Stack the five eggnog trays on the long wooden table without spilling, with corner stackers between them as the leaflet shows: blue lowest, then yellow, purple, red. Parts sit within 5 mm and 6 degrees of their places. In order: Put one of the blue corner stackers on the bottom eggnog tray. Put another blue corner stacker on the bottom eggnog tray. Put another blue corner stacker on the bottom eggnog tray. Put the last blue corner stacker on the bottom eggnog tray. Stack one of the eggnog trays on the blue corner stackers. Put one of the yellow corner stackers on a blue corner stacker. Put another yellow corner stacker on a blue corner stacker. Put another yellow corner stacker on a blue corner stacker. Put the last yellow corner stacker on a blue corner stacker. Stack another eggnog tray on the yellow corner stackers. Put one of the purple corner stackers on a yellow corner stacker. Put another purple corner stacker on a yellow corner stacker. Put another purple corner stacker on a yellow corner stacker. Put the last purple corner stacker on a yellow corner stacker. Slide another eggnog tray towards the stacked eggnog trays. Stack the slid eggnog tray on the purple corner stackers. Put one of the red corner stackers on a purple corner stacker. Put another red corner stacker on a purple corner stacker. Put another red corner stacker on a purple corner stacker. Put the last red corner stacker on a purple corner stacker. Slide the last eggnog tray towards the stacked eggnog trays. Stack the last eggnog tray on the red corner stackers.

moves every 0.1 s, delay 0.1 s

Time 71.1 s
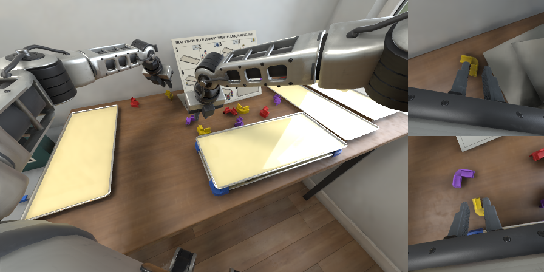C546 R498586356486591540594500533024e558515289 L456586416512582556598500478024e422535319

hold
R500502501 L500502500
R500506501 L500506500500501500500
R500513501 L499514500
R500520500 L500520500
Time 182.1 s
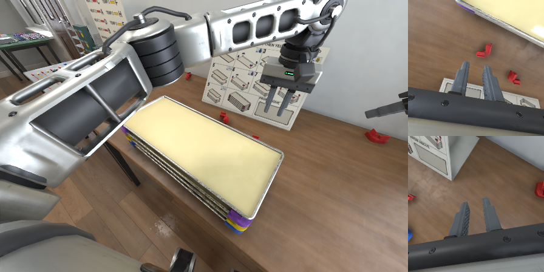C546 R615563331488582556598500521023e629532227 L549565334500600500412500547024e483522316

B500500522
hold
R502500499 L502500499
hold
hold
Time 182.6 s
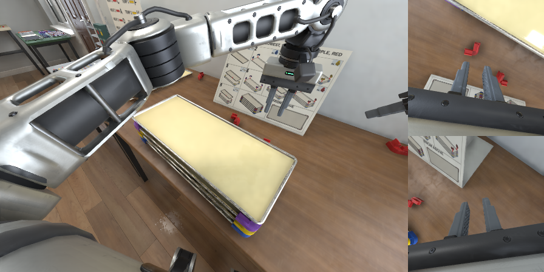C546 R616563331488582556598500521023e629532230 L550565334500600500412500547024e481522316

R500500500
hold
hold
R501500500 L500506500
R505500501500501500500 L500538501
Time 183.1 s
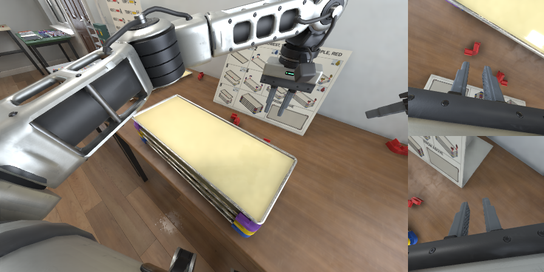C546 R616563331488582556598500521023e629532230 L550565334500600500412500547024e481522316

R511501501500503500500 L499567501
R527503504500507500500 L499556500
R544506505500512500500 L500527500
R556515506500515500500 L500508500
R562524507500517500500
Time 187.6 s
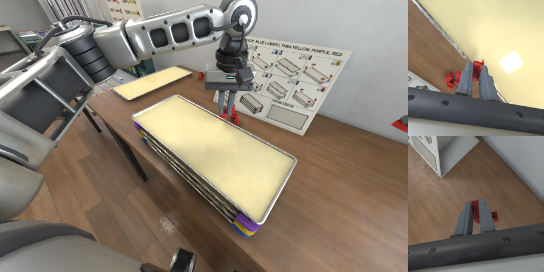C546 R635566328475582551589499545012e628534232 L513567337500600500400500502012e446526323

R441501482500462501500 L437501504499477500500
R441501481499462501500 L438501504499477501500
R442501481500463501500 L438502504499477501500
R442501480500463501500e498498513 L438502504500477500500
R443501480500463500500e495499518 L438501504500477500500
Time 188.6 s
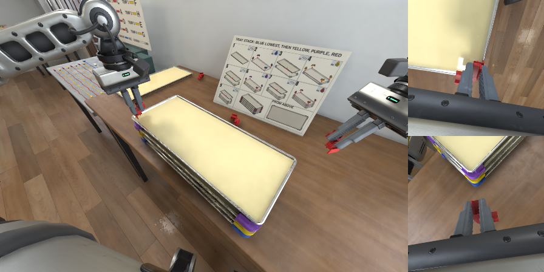C546 R571566305447582479463500593012e623536250 L448568340501600500431500427012e392530298

R454500483499467500500
R461502485499472500500 L499500501
R474502490500481500500
R487502495500490501500
R495501498500496501500
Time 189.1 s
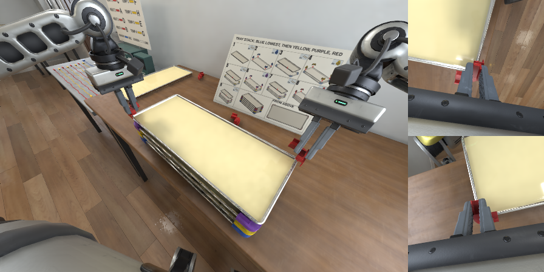C546 R554567298461582458427500569012e615537262 L446568340500600500433500426012e392531297

hold
hold
hold
R501503501 L501503500
R501506501500501500500 L501507501
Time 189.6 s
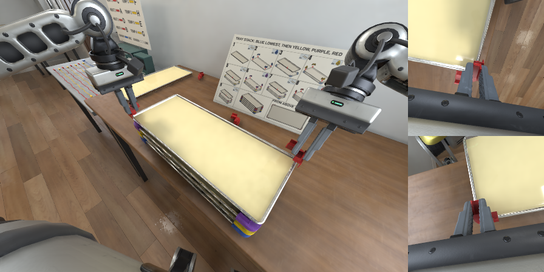C546 R553567298461582458426500567012e614537263 L446568340500600500432500426012e392531297

R500508501 L501509501501500499500
R499508500 L501508500
R497506500 L502506500
R497504500 L503504500
R498504500 L503503500
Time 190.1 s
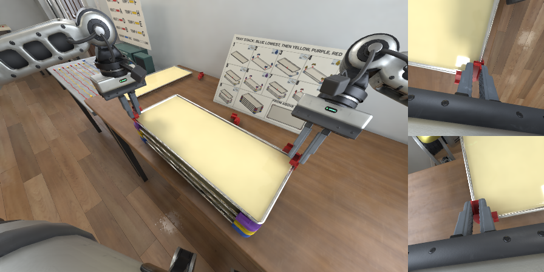C546 R552571298461582458426500568012e614539263 L447572341500600500433501426012e391532297

R498504500 L502503501500500500500
R499504500 L502504500
R500504500 L501504500
L501503500
R500501500500500500514 L501501500500500499514
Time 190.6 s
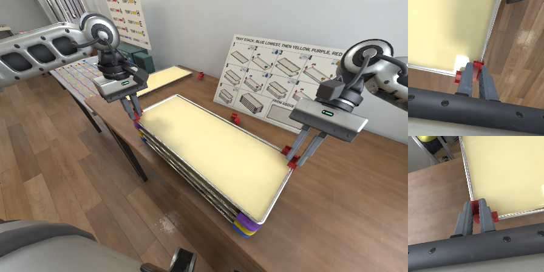C546 R552573298461582458426500568012e614540263 L447574341500600500433500426012e392532297

R500501500500500500512 L501501500500500500512
hold
hold
hold
hold
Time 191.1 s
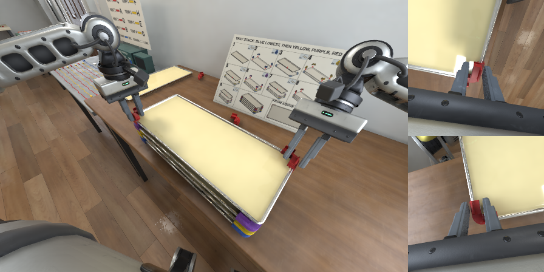C546 R552573298461582458426500568024e614540263 L448574341500600501433500426024e392532297

R500494500 L500494500
R500487501 L500487500
R501479503500503499500 L502479500499497499500
R502475508501507499500 L505476501498491498500
R504483519502516498500 L513483502497479496500
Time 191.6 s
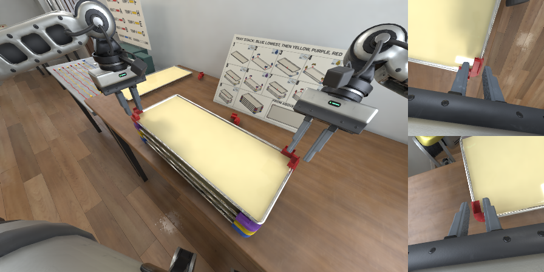C546 R552566299461582459429500570024e614538264 L448567341501600500436500423024e392531298

R507493529502526496500e504489496 L520493504496468493500e507495507
R510499538503534494500 L526498505496460491500e506496506
R512501544503539494500 L528499506497455489500
R513502546502541493500 L529500507499453488500
R514502546502541492500 L529500509501452489500
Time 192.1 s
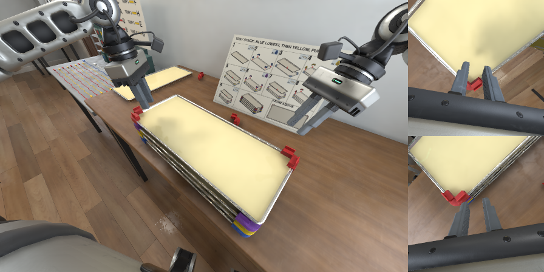C546 R557563318453588489479501598024e615532262 L461564343518598500500500400024e396529301

R515501546501541492500 L528500510504452489500
R516501545499541493500 L527499510506453489500
R516501544498542493500 L525499511507453490500
R516501543497542493500 L524499511508453492500e515494513
R517501543496541494500 L524499510510453494500e525491520
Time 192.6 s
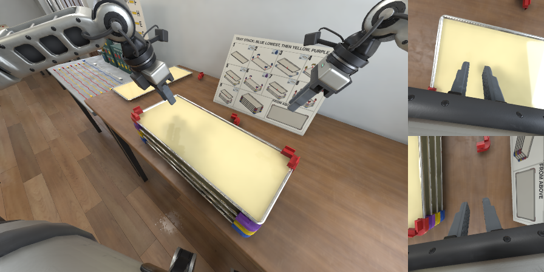C546 R565564343470594519555501584024e611527267 L476564349523592530578501438024e398530303

R517501541495540495500 L522498510511453495500e534492525
R515501537495537495500 L519498509511456496500e541492526
R512500531495532496500 L516498507510462498500
R507500520497521498500 L510499504506474500500
R504501510499511499500 L505500502503486500500
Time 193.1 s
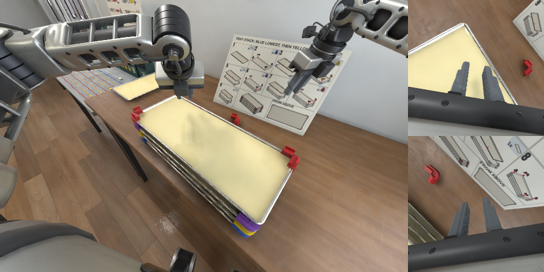C546 R573564363493597522596501529024e592522281 L487563354492583556599500515024e419525317

hold
R499500501500501499500
L500500500500500500500
hold
hold
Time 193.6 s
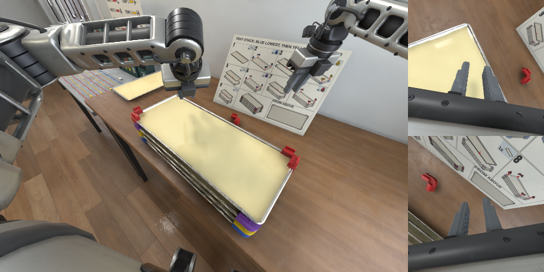C546 R574564364495597522597500525024e590522282 L487563354489582556598500519024e421525318

B500500505
B499500513
B498500522
R499500500 L499500500 B497500532
B496500541
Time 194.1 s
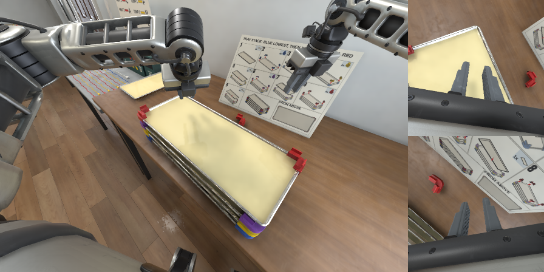C546 R574564364495597522597500525024e591522281 L487563354489582556598500519024e423525319

R499500501 L498500500 B496500548
B496500555
R499500500 B495499561
B494499567
B494500572
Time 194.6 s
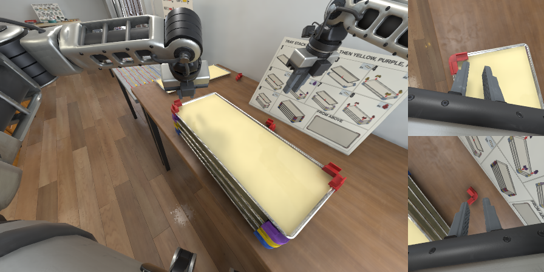C546 R573564364495597522597500525024e591522280 L487563354489582556598500519024e423525320

B494500576
R499500501 L499500500 B493500578
B493499579
B493499580
B494499579
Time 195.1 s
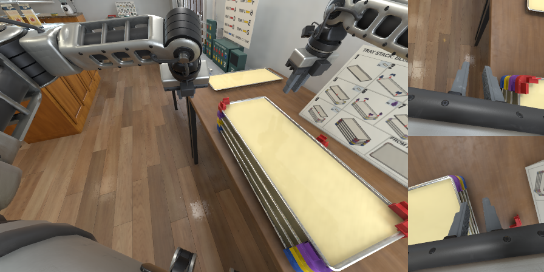C546 R573564364495597522597500525024e592522280 L486563354489582556598500519024e424525320

B494500577
B494500574
B494500570
B494500565
L501500500 B495500559
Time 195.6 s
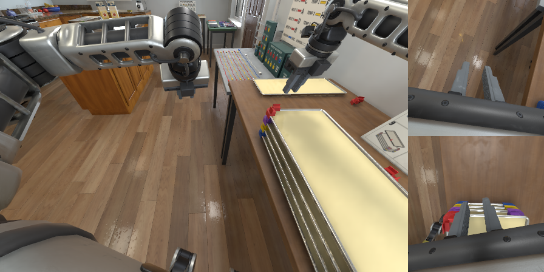C546 R573564364495597522597500525024e590522282 L486563354489582556598500519024e421525318

B496499552
R501500500 B496499544
L501500500 B497500536
R501500499 B498500528
B499500519
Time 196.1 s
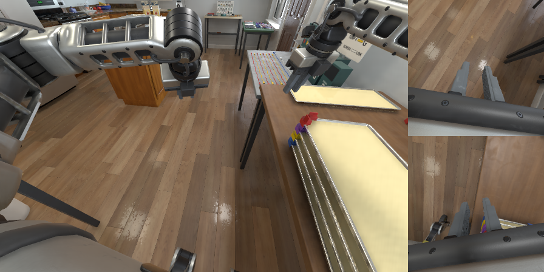C545 R574564364495597522597500525024e590522282 L487563354489582556598500519024e422525319

R502500500 L501500500 B499500509
R502500499 L502500500 B501500502
B507500501
B514500503
R500501502 B521500505
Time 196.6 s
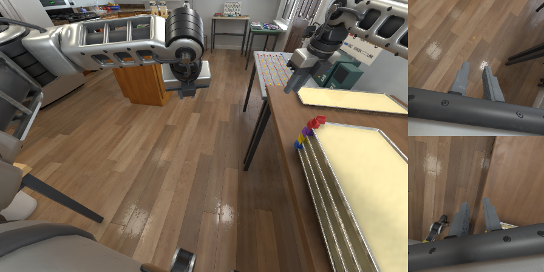C545 R574564364495597522597500525024e590522281 L487563354489582557598500519024e421525318

B528500507
B535501508
B540501509
B546500510
B551500512
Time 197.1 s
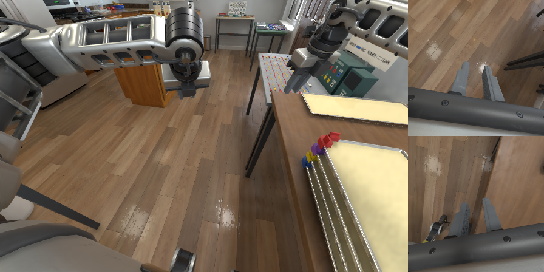C546 R574564364495597522597500525024e590522279 L487563354489582556598500519024e421525316

B555501513
B559501514
B563501515
B566501515
B569501515
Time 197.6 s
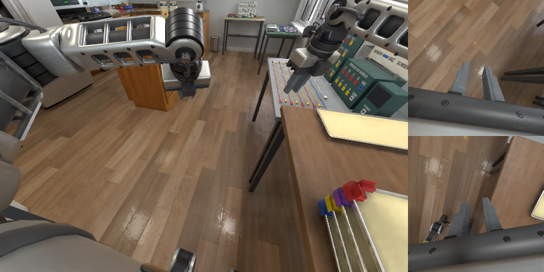C545 R574564364495597522597500525024e590522278 L487563354489582556598500519024e421525315

B570501516
B571501517
B571501516
B571501516
B570501516
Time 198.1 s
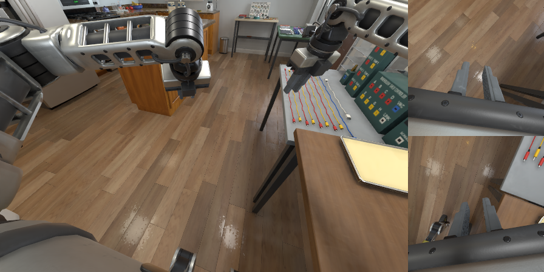C546 R574564364495597522597500525024e590522282 L487563354489582556598500519024e421525318

B568501516
B565501515
B562501514
B558501513
B554500513
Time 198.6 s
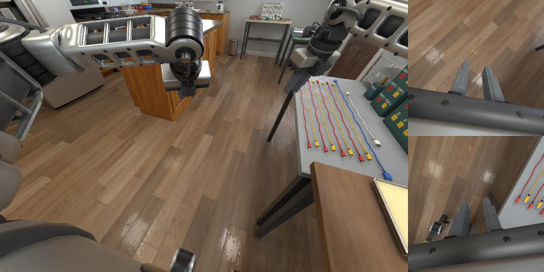C546 R574564364495597522597500525024e590522282 L487563354489582556598500519024e421525318

B550500512
B545500510
B538501508
B532501507
L499499499 B526500506
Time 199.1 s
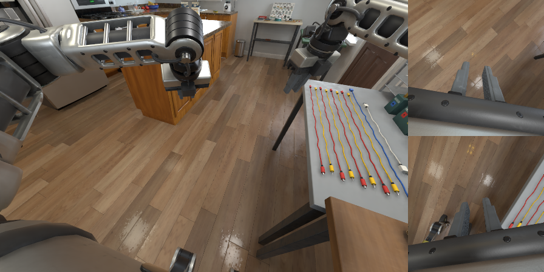C546 R574564364495597522597500525024e590522282 L487563354489582556598500519024e421525318

B519500505
B512500503
B506500501
B501500498
B500500494
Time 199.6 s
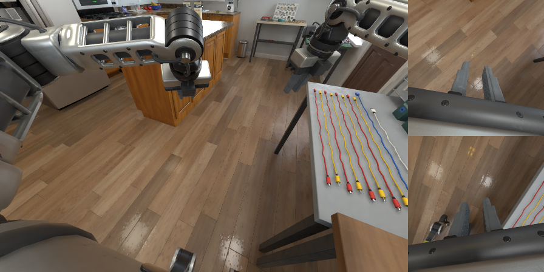C546 R574564364495597522597500525024e590522282 L487563354489582556598500519024e421525318

B501500489
B501500483
B501500478
R501500499 L501500500 B502500473
L501500500 B502500468
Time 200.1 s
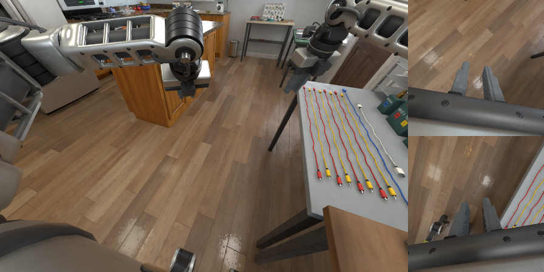C546 R574564364495597522597500525024e590522283 L487563354489582556598500519024e420525317

B502500463
B502500458
B502500454
R501500500 L501500500 B502500450
B503500445
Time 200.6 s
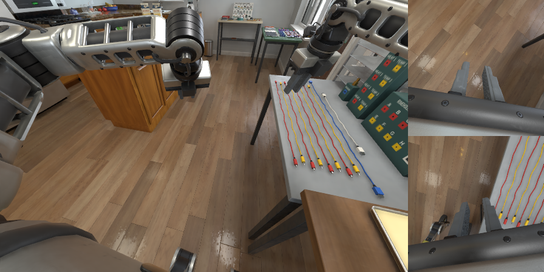C546 R574564364495597522597500525024e589522283 L487563354489582556598500519024e420525316

B503500441
B503499438
B503499435
B503500431
B504500428
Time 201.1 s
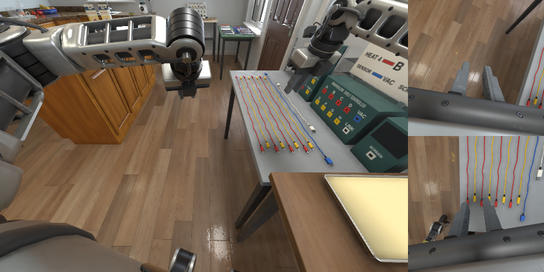C546 R574564364494597522597500525024e589522284 L487563354489582556598500519024e419525316

R500500499 B504500425
L501500500 B504500423
B504500421
B504499419
B504499418
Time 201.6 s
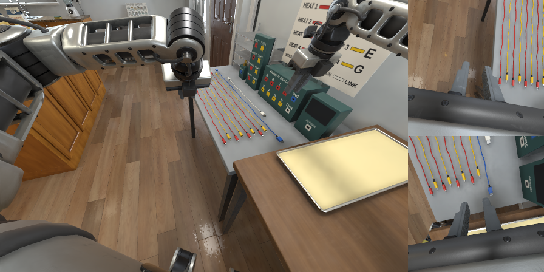C546 R575564364495597522597500525024e589522284 L488563354489582556598500519024e419525315

B504500417
B504500416
B504500415
B504500415
B504499415
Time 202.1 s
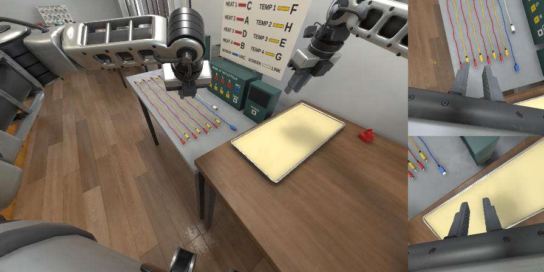C546 R574564364494597522597500525024e589522284 L488563354489582556598500519024e419525315

B504499416
B504500417
B504500418
B504500419
B504500421
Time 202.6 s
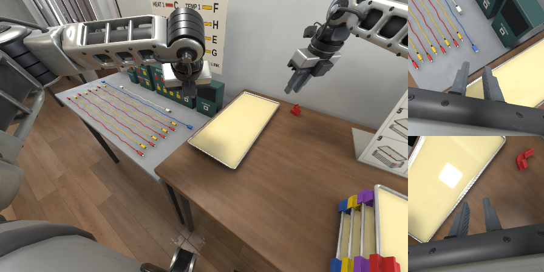C546 R574564364494597522597500525024e589522284 L488563354489582556598500519024e419525315

B503499423
B503499426
B503500429
B504500431
B504500434
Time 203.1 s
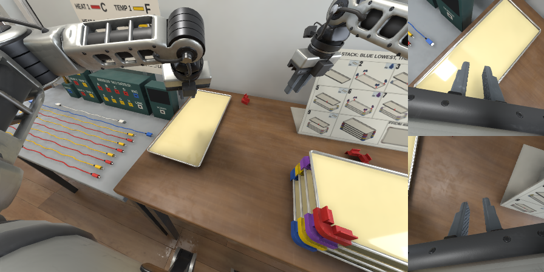C546 R574564364494597522597500525024e589522284 L488563354489582556598500519024e419525316

B503500438
B502500442
R499499500 B502500446
L499500500 B503500450
B503500454
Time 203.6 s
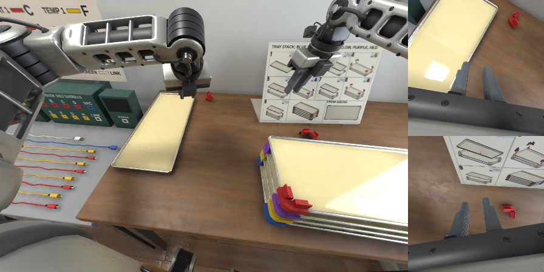C546 R574564364494597522597500525024e590522283 L487563354489582556598500519024e420525317

B502500458
B501500463
R499500500 B501500468
B502500473
L499500500 B502500478
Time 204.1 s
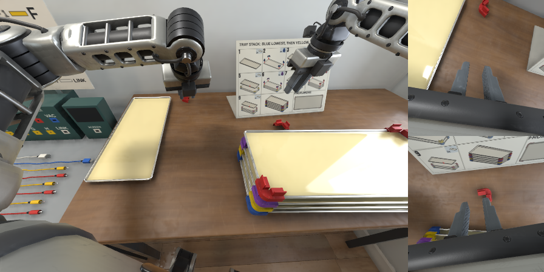C546 R574564364494597522597500525024e590522283 L487563354489582556598500519024e421525317

B501500483
R499500500 B500500489
B500500494
hold
hold
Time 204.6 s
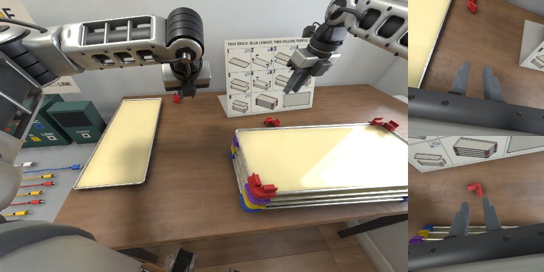C546 R574564364495597522597500525024e590522282 L487563354489582556598500519024e421525318

hold
hold
R500528500 L499500504500501500500
R501554500 L496500511500503500500
R502553499 L491502525500506500500
R501535499 L486505539500509500500
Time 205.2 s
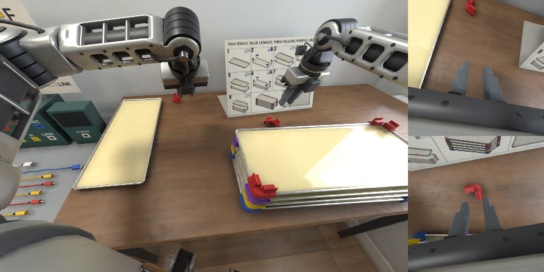C546 R574581364495597522597500525024e593530281 L485563360492582557599500514024e418526317

R501520498 L482511549500512500500
R501510499 L481518556500513500500
R501504500 L480523559501514500500
L479525559501514500500
L479526559500514500500
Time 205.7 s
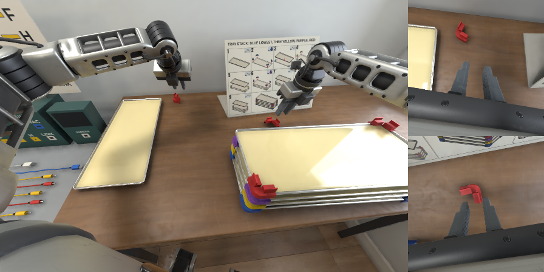C546 R575587363495597522597500525024e594533281 L476572386504582557600500493024e414531315

L480526557500514500500
L482524552501513499500
L485521545501511499500
L490514530501508500500
L496507515
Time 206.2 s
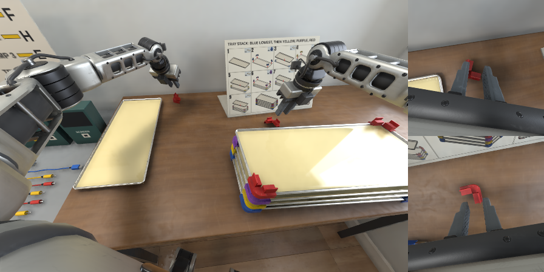C546 R575587363495597522597500525024e594533281 L465585414517582554596500471024e423538319

L499502506501501500500
hold
hold
hold
R500502500500499500500 L501503500500501500500
R500506501 L501506501
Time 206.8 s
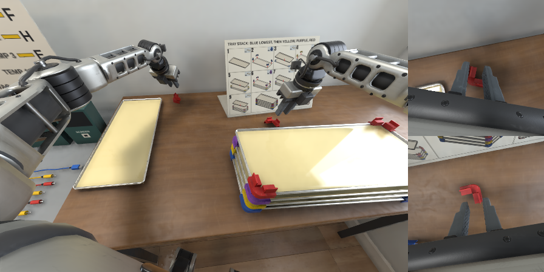C546 R575587363495597522597500525024e594533281 L465586417518582555595500469024e426539320

R500514501500499501500 L501513501
R500520500 L500520500
R500523499 L500524499
R500521500 L500522500
R500515500 L500516500
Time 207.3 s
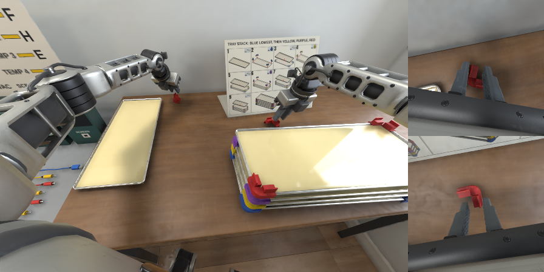C546 R575595364493597522596501527024e594537281 L465594417519582554595500468024e428543320

R500508500 L500508500
R500503500 L500503500
hold
R500500500
R500500500500500500476 L500500500500500500476
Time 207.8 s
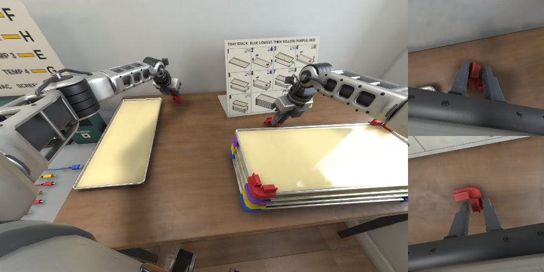C546 R575599364493597522596500527024e593539281 L465598417519582554595500468024e428545320

hold
hold
hold
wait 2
R500495500 L500494500
R501488500500500499500 L500486500
